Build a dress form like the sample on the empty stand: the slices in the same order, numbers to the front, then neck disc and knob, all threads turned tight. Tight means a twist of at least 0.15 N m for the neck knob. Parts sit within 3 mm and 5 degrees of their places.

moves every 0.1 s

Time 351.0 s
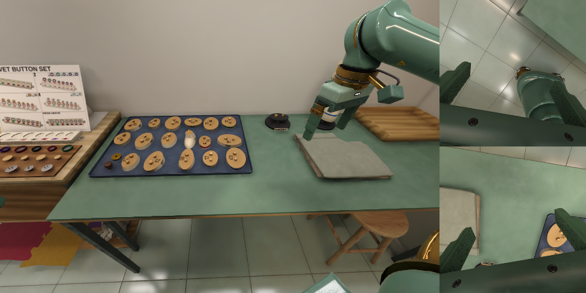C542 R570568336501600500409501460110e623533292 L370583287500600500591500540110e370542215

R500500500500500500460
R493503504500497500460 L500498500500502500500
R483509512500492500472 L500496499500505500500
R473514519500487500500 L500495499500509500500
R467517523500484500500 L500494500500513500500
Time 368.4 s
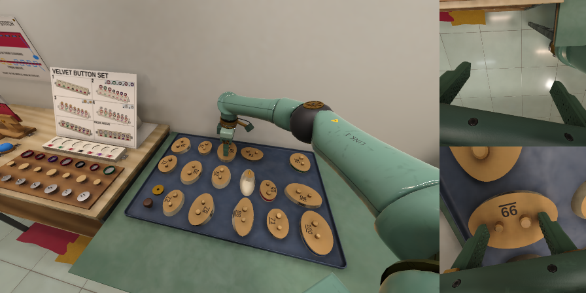C542 R510625382501600500479500402068e552554327 L371569287500600500588500453110e371539218

R500501499
hold
hold
R501499500500500500460
R501499500500500500460
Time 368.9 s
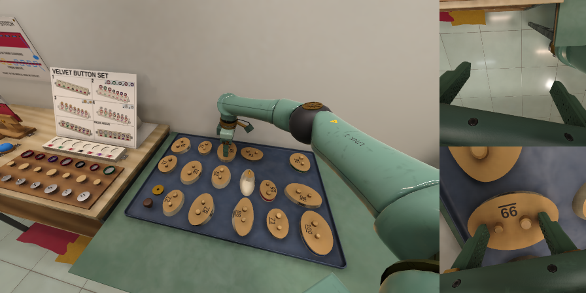C542 R510626383501600500479500402057e552554327 L371569287500600500588500453110e371539218

R500499499500500501460
R500500499500500500490
R500498500500500500490
R500488500500500500490
R501476499
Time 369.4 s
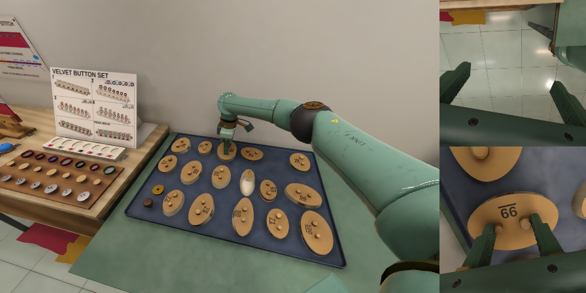C542 R510625383500600500479500402049e553553327 L371569287500600500588500453110e371539218

R505470498
R511470498500501500500
R524476497499507500500
R537482495499514500500e537483498
R544486494499517500500e543486494
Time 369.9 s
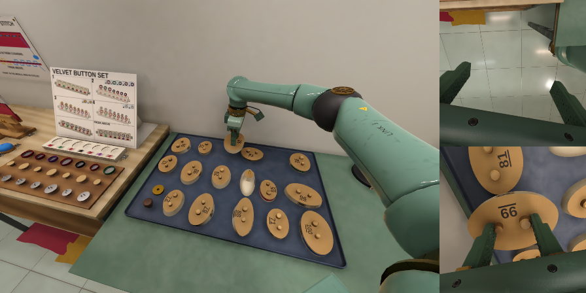C542 R517612382500600500472500404049e566544328 L371569287500600500588500453110e371539218

R545487493500517500500e543490492
R545488494500517500500e540491490
R545488494499518500500e537491488
R546488494499518500500e535493487
R546489494499518500500e534492484
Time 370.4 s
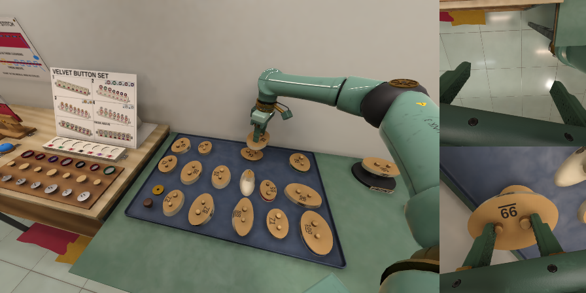C542 R541606379500600500443500418049e587540322 L371569287500600500588500453110e371539218

R545488494499517500500e531493484
R545487494500517500500
R545488494500518500500
R543488494499517500500
R536490494499515500500
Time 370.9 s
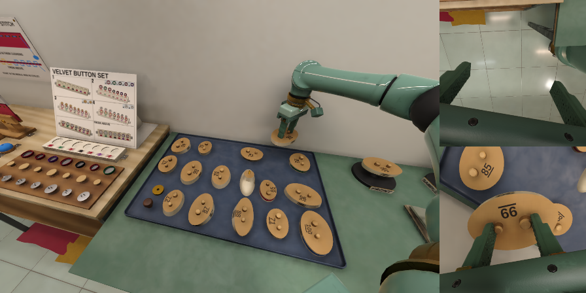C542 R567599375499600500418499443049e603537313 L371569287500600500588500453110e371539218

R527493496500513500500
R515496498500508499500
hold
hold
hold
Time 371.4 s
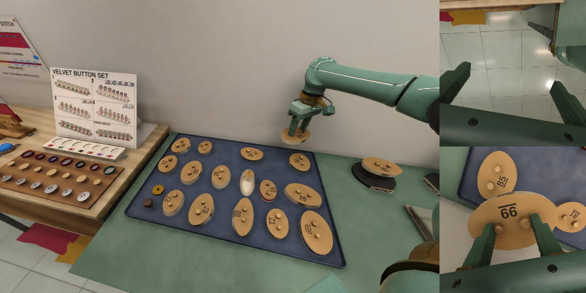C542 R574597374500600500411500454049e607537310 L371569287500600500588500453110e371539218

B500500499
B499498490
B497494473
R502500500500500501500 B495491456
B494489445
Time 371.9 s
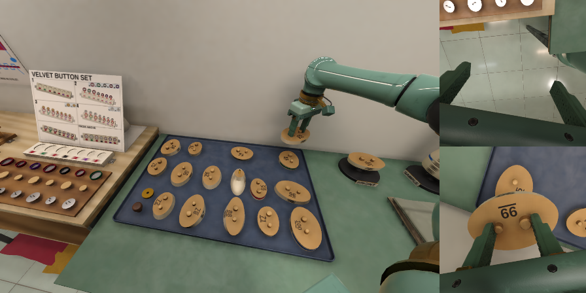C542 R575597374500600500411500454049e607537310 L371569287500600500588500453110e371539218

B494488442
B494489446
B495491457
B497494475
hold
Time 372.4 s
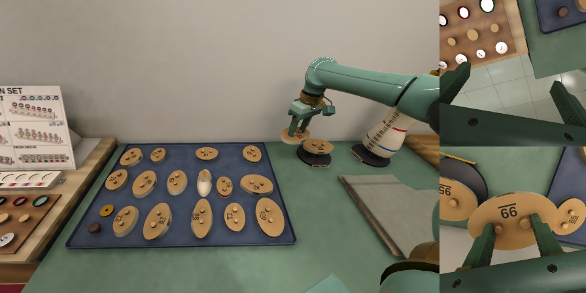C542 R574597374499600500411499454049e606537310 L370568287500600500588500453110e370539218

hold
hold
hold
hold
hold
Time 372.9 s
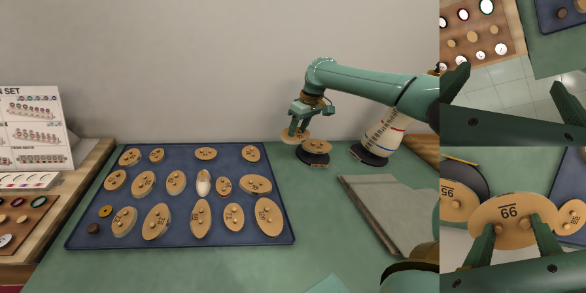C542 R574597374499600500411499454049e607537310 L370569287500600500588500453110e370539218

hold
R513499505500506500500
R527499512500512500500
R537499517500516500500
R542498519500518499500
